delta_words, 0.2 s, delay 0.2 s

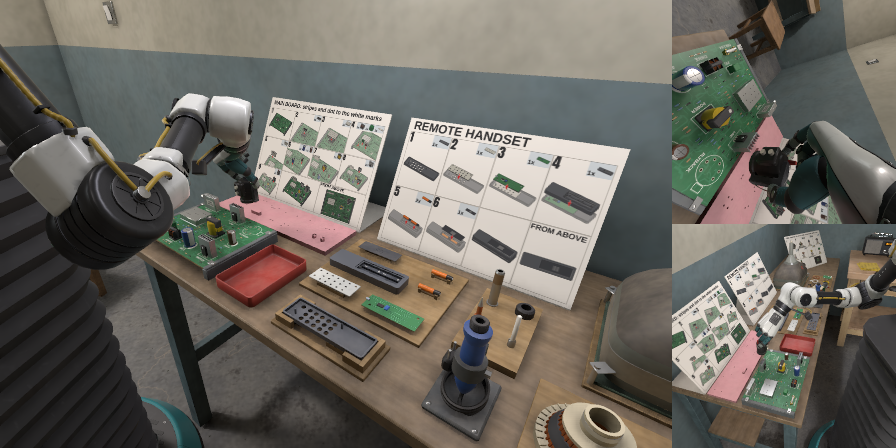R -213 319 804, 33 84 42, -78 0 62, 28, tips 15 17 124, 15 77 125, 6 45 63, -10 43 56, -22 42 51. Base. Camera 465, 0 48 88, 100 0 0

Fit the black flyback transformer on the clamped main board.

R right 10 down 41 near 42 tipaway 0 close 15t502530492i503470492m500499500r500500500l500500500 B500500500
